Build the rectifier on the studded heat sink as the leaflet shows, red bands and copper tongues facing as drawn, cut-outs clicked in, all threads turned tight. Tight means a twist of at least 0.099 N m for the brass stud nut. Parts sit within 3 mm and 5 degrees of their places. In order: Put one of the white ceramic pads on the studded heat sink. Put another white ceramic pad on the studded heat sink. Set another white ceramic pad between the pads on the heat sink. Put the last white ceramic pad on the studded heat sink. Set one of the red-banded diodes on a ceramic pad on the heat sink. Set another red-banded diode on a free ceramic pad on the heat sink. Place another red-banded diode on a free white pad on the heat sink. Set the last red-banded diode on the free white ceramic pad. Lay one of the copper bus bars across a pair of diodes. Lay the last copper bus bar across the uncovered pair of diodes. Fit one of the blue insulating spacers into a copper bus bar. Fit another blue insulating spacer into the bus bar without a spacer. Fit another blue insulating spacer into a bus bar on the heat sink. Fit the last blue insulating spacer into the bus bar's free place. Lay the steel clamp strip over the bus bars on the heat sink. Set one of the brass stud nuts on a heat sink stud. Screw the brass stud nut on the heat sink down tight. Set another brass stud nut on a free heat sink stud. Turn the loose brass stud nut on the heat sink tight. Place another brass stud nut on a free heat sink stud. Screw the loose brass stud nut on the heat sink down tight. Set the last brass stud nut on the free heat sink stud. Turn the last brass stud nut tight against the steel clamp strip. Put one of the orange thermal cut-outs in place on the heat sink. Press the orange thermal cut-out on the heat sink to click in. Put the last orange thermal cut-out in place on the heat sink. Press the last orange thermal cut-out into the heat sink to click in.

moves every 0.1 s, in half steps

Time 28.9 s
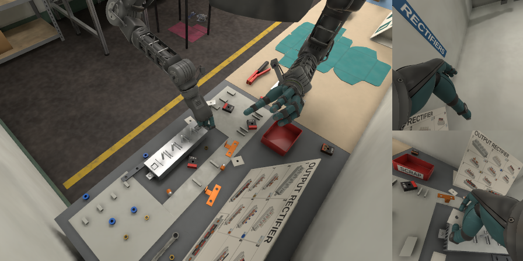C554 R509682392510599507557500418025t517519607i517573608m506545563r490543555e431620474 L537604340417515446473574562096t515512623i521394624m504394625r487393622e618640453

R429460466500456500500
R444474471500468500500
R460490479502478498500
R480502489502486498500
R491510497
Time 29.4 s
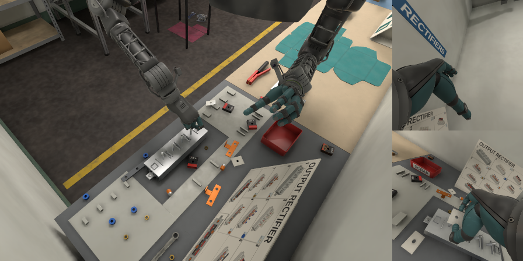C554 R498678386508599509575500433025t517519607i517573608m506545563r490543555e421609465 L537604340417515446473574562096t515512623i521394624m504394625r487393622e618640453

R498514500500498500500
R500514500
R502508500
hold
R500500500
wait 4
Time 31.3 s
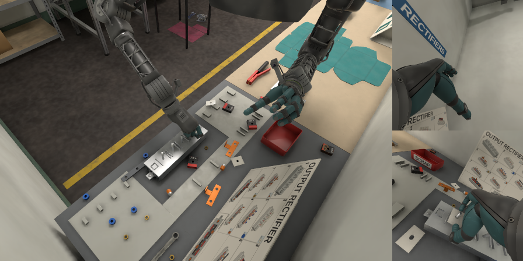C554 R498691385508599509575500434025t517519607i517573608m506545563r490543555e425613464 L537604340417515446473574562096t515512623i521394624m504394625r487393622e618640453

R500524500
R500514500t499504499i500496499
R500506500t500501500i500499500
Rt500499500i500501500
Rt499497500i500503500
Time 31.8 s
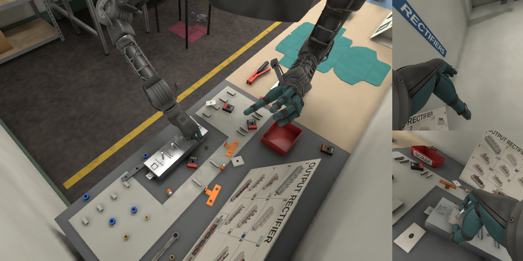C554 R498694385508599509575500434025t516519607i517573608m506545563r490543555e426615464 L537604340417515446473574562096t515512623i521394624m504394625r487393622e618640453

Rt499494501i500506500
Rt499496501i499505501m500499505r500498505
Rm500499506r500499505
Rm500500507r500500507
Rm500500506r500499506
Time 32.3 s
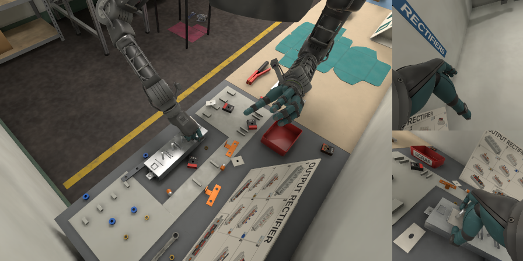C554 R498694385508599509575500434032t516515608i516579609m506544568r490542561e426615464 L537604340417515446473574562096t515512623i521394624m504394625r487393622e618640453

Rm500500505
Rr500499503
Rm500500502
Rr500500501
R498498500
R500486500
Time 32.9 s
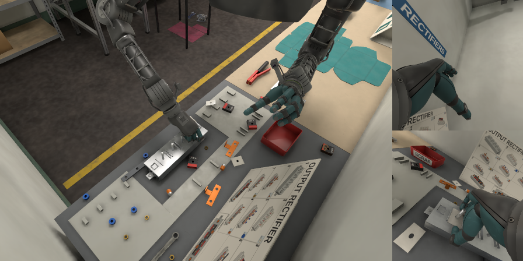C554 R498694385508599509575500434032t516515608i516579609m506544574r490541566e426615464 L537604340417515446473574562096t515512623i521394624m504394625r487393622e618640453

R500468500
R500452502502512502500
R503444508504526501500
R510450525506540499500
R519462539508552499500
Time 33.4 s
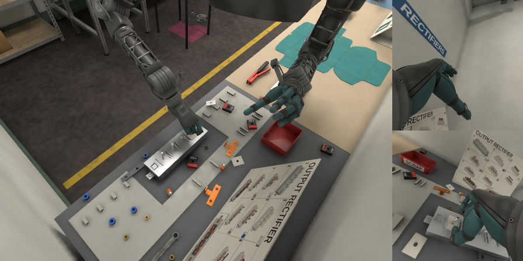C554 R498682387510599510563502422032t515515608i516579609m506544574r490540566e423612469 L537604340417515446473574562096t515512623i521394624m504394625r487393622e618640453

R523482549510558498500
R523498549508560499500
R521506547508560497500
R520508545508560497500
R518510546507562495500
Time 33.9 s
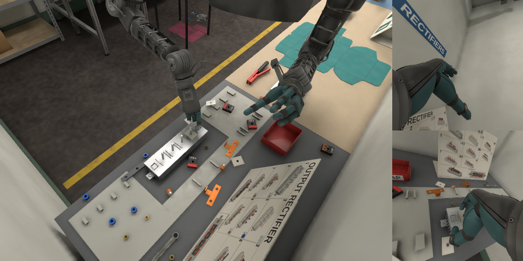C554 R504681400518598511513509401032t515515608i516579609m506544574r490540566e431617485 L537604340417515446473574562096t515512623i521394624m504394625r487393622e618640453

R520510545505562495500
R518510546505560495500
R518510544505560495500e563520560
R518508544505560493500
R520508545503560491500
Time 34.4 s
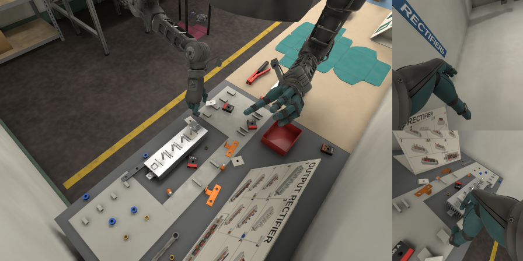C554 R509683412528596503458515410032t515515608i516579609m506544574r490540566e447623503 L537604340417515446473574562096t515512623i521394624m504394625r487393622e618640453

R521510547503560491500
R521510547503560493500
R520510545501560494500e576496554
R523510549499560492500e573488548
R523510551499560492500e573482548
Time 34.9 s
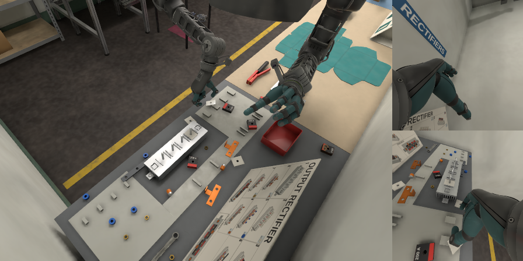C554 R515685424532594486418521447032t515515608i516579609m506544574r490540566e468622518 L537604340417515446473574562096t515512623i521394624m504394625r487393622e618640453

R524512553499558492500
R522520547497554492500
R519528541497548494500
R513532526497538494500
R506532513497528496500
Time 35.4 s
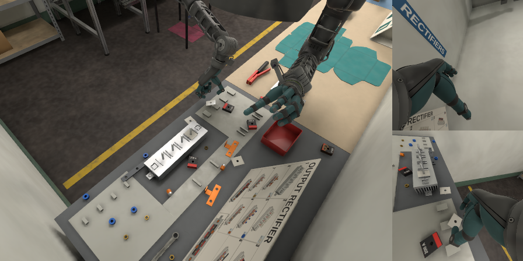C554 R520691435528591470404526489032t515515608i516579609m506544574r490540566e485617527 L537604340417515446473574562096t515512623i521394624m504394625r487393622e618640453

R501524504500518498500
R500516500500510498500
R500512500
R498512500500502500500
hold
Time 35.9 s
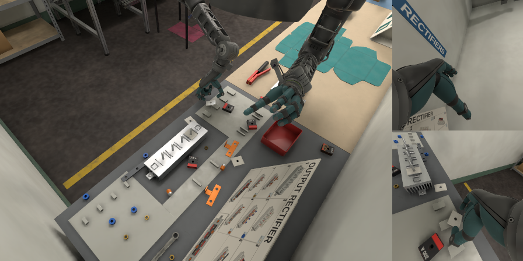C554 R520696435526591467404527498032t515515608i516579609m506544574r490540566e489618526 L537604340417515446473574562096t515512623i521394624m504394625r487393622e618640453

hold
hold
R500500500
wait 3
R500506498
R499512496
R501520494500502500500e500512490
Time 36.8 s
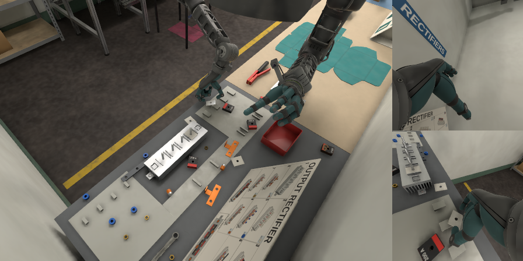C554 R520697435526591467404527498032t515515608i516579609m506544574r490540566e489619526 L537604340417515446473574562096t515512623i521394624m504394625r487393622e618640453

R501524496
R501520496500502500500
R502514500
R502506500
hold
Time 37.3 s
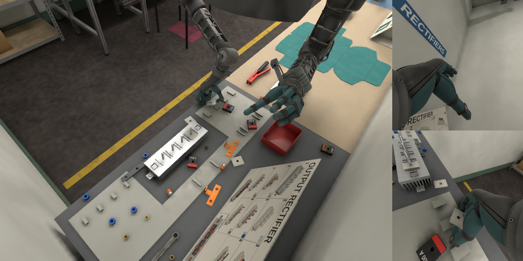C554 R520701434525591466404527499032t515515608i516579609m506544574r490540566e490621524 L537604340417515446473574562096t515512623i521394624m504394625r487393622e618640453

Rt501504499
Rt501505499
hold
Rt501504499
Rt501504499
hold
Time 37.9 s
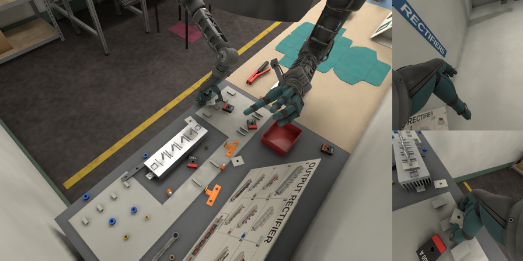C554 R520701434525591466404527499026t517521606i516579609m506544574r490540566e490621524 L537604340417515446473574562096t515512623i521394624m504394625r487393622e618640453

Rt500502500
hold
hold
Rt499496500i500499500
Rt500499499i501496499m500500499r500500499
Rt500500499i501495499m500500497r500500497
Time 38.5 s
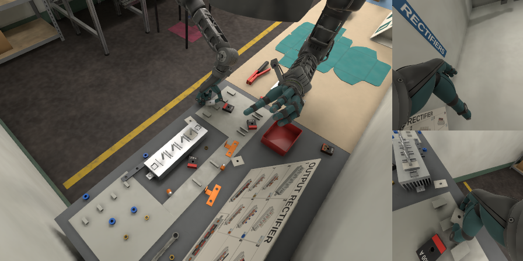C554 R520701434525591466404527499025t516521606i516579609m506544573r490540565e490621524 L537604340417515446473574562096t515512623i521394624m504394625r487393622e618640453

hold
Rm500500497r500500497
Rt500501500m500500497r500500497
Rt500502500i501496499m500500497
Rm500500497r500500497
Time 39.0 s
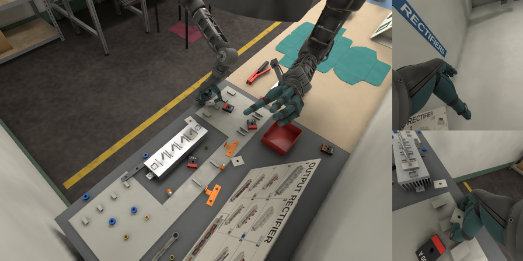C554 R520701434525591466404527500024t516522606i516578608m506544568r490541561e490621524 L537604340417515446473574562096t515512623i521394624m504394625r487393622e618640453

Rm500500497r500501497
Rm500500497
Rm500500497r500501498
Rm500500497r500501498
Ri500497499
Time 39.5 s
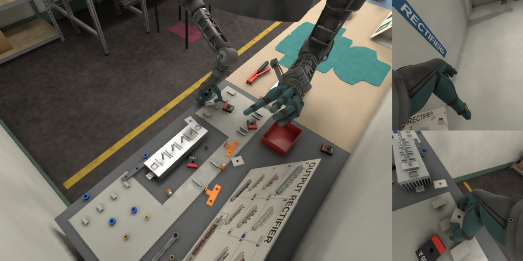C554 R520701434525591466404527500024t516522606i516578608m506544564r490542557e490621524 L537604340417515446473574562096t515512623i521394624m504394625r487393622e618640453

Rt500501500i500499500m500500501r500500501
Rt500499500i500501502
Rt500498500i500502503
hold
Ri500501502
hold
Ri500501502
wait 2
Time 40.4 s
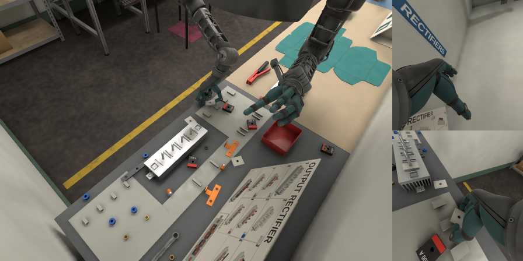C554 R520701434525591466404526500026t516520606i516579611m506544565r490542558e490620524 L537604340417515446473574562096t515512623i521394624m504394625r487393622e618640453

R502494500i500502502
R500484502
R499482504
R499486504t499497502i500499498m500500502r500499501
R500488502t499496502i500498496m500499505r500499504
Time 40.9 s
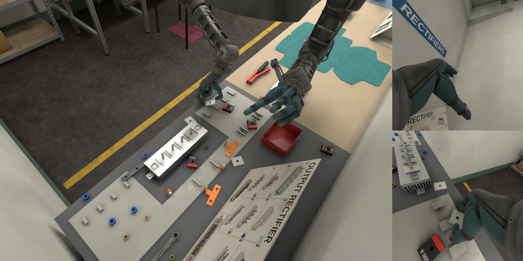C554 R520698435525591466404527499027t516520606i516580612m506544566r490542558e490619525 L537604340417515446473574562096t515512623i521394624m504394625r487393622e618640453

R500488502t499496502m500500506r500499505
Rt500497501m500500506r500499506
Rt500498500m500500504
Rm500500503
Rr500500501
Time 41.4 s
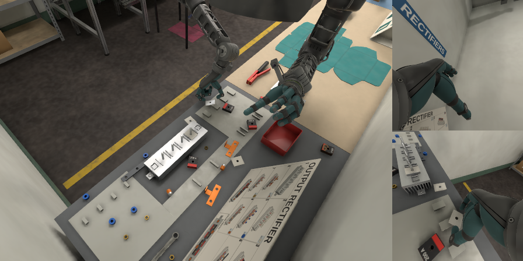C554 R520696435525591466404527499031t516515608i516579609m506543573r490540565e489618526 L537604340417515446473574562096t515512623i521394624m504394625r487393622e618640453

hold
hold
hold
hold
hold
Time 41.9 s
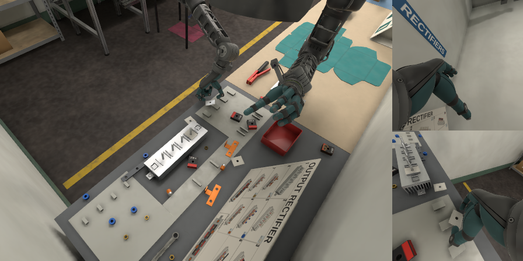C554 R520696435525591466404527499031t516515608i516579609m506544574r490540566e489618526 L537604340417515446473574562096t515512623i521394624m504394625r487393622e618640453

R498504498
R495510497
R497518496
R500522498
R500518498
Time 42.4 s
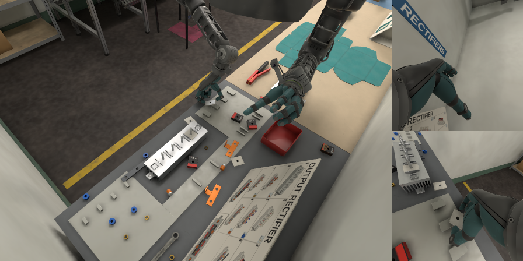C554 R520700434525591466404527499031t516515608i516579609m506544574r490540566e490619525 L537604340417515446473574562096t515512623i521394624m504394625r487393622e618640453

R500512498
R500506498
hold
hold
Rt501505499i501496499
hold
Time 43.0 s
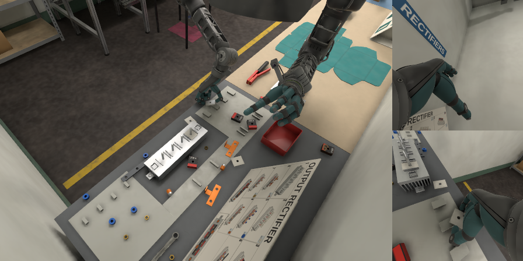C554 R520701434525591466404527499028t516517607i516577608m506544574r490540566e490620524 L537604340417515446473574562096t515512623i521394624m504394625r487393622e618640453

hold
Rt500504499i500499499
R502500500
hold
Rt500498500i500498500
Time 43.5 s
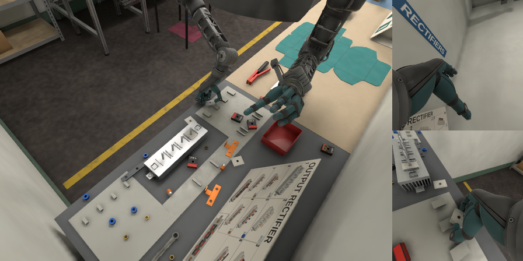C554 R520701434525591466404527499024t516521606i516576607m506544574r490540566e490620524 L537604340417515446473574562096t515512623i521394624m504394625r487393622e618640453

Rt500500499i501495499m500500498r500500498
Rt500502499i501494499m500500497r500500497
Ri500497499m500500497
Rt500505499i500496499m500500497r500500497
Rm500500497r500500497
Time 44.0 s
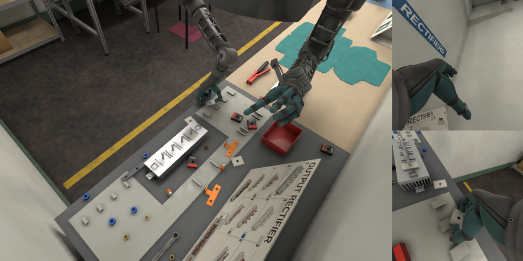C554 R520701434525591466404527499024t516520606i516574607m506544570r490540562e490620524 L537604340417515446473574562096t515512623i521394624m504394625r487393622e618640453

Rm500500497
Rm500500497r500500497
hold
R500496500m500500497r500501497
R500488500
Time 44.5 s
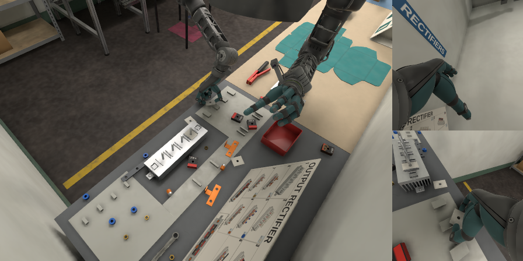C554 R520701434525591466404527499024t516520606i516574607m506544566r490541558e490620524 L537604340417515446473574562096t515512623i521394624m504394625r487393622e618640453

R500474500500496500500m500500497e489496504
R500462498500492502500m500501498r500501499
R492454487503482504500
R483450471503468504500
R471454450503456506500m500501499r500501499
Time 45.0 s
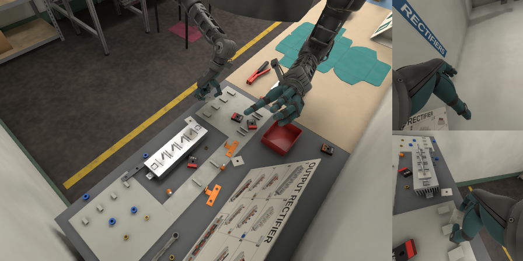C554 R518690430529592473405525482024t516520606i516574607m506545564r490542557e485619525 L538604340417515446473574562096t515512623i521394624m504394625r487393622e618640453

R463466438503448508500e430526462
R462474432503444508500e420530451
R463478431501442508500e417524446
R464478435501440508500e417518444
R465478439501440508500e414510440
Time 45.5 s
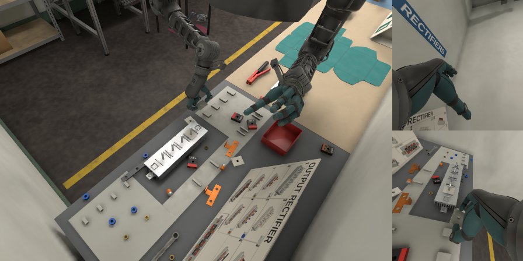C554 R508683413532594492425519436025t516520606i516574607m506545563r490543556e464626512 L537604340417515446473574562096t515512623i521394624m504394625r487393622e618640453

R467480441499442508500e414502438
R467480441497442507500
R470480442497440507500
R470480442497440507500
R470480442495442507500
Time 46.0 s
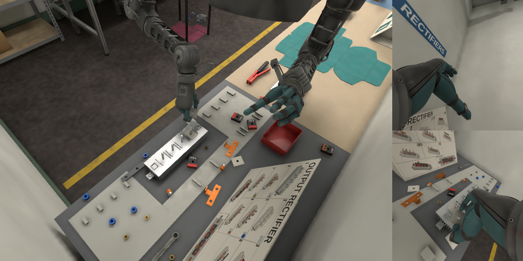C554 R499678398526597505469513406025t516520606i516574607m506545563r490543556e442624495 L537604340417515446473574562096t515512623i521394624m504394625r487393622e618640453

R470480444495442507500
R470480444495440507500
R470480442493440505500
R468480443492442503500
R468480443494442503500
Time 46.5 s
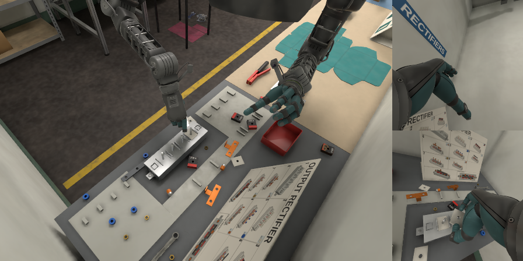C554 R490673383515598511523507403025t516520606i516574607m506545563r490543556e427615477 L537604340418515446473574562096t515512623i521394624m504394625r487393622e618640453

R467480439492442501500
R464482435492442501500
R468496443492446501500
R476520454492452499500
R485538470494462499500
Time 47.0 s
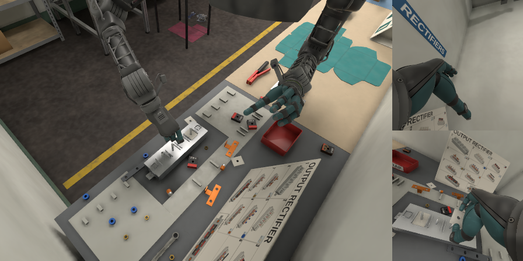C554 R482674368509599510566501425025t516520606i516574607m506545563r490543556e423611462 L537604340418515446473574562096t515512623i521394624m504394625r487393622e618640453

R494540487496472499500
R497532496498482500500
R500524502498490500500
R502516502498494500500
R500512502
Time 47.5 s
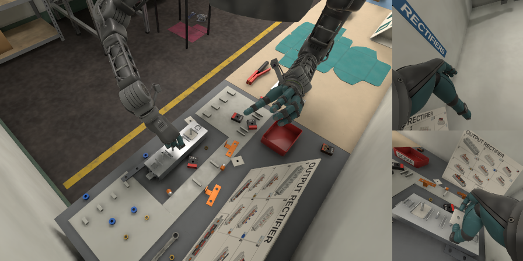C554 R482681368508599509575500434025t516520606i516574607m506545563r490543556e425613458 L537604340417515446473574562096t515512623i521394624m504394625r487393622e618640453

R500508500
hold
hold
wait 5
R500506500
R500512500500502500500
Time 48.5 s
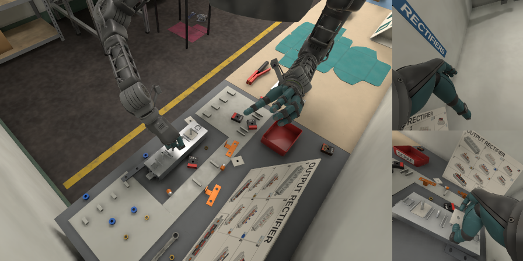C554 R482682368508599509575500434025t516520606i516574607m506545563r490543556e426614458 L537604340417515446473574562096t515512623i521394624m504394625r487393622e618640453

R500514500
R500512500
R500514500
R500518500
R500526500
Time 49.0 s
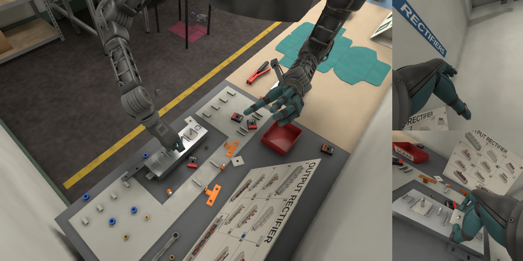C554 R482687368508599509574500433025t516520606i516574607m506545563r490543556e427615458 L537604340417515446473574562096t515512623i521394624m504394625r487393622e618640453

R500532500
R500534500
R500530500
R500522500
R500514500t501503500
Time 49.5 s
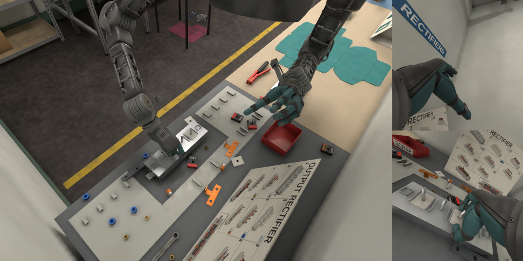C554 R482694368508599509574500433025t516520606i516574607m506545563r490543556e429618457 L537604340417515446473574562096t515512623i521394624m504394625r487393622e618640453

Rt500501500i500499500
R500502500t500499500i500501500
Rt499497500i500504500
Rt499496502
Rt499496501i499504501m500499504r500499504
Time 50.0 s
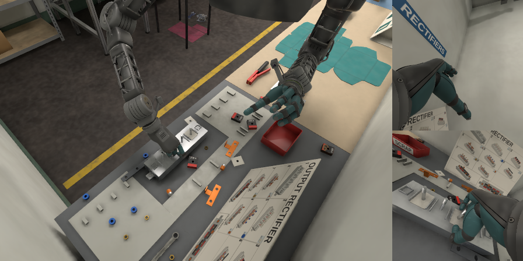C554 R482695368508599509574500433029t516517607i516577607m506545563r490543556e430618457 L537604340417515446473574562096t515512623i521394624m504394625r487393622e618640453

Rm500498507r500498506
Rt500498501r500499505
Rr500499503
hold
hold
R500484502
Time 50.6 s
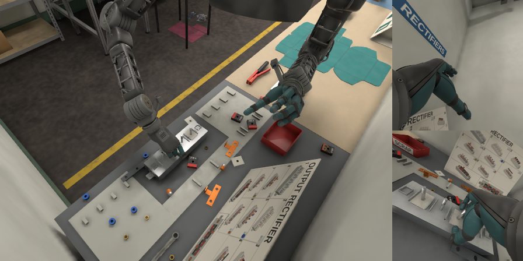C554 R482694367508599509574500433031t516516608i516579608m506543570r490541562e430618457 L537604340417515446473574562096t515512623i521394624m504394625r487393622e618640453

R500464502t500498500
R500442498t500499500m500500501r500500501
R500430498t500500499
R500434500t500501500m500500502r500500502
R500448500m500500503r500500502
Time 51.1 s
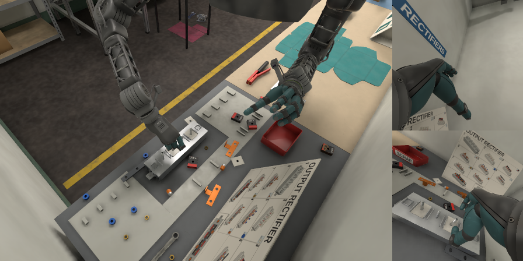C554 R481680368508599509574500433031t516515608i516579608m506543571r490541563e425613459 L537604340417515446473574562096t515512623i521394624m504394625r487393622e618640453

R500472500m500500503r500500503
hold
hold
Rt500499500m500500501
B501500501
B505498510
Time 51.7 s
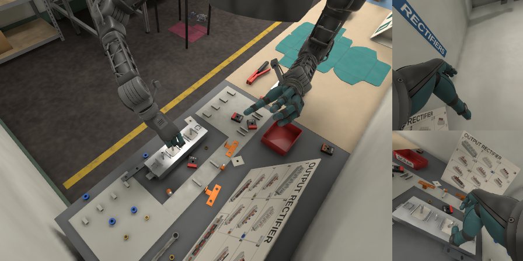C554 R481677367508599509574500433031t516515608i516579608m506543574r490541566e424612458 L538604340418515446473574562096t515512623i521394624m504394625r487393622e618640453

B512494527
B521490545
B527487556
B528486559
B524486554
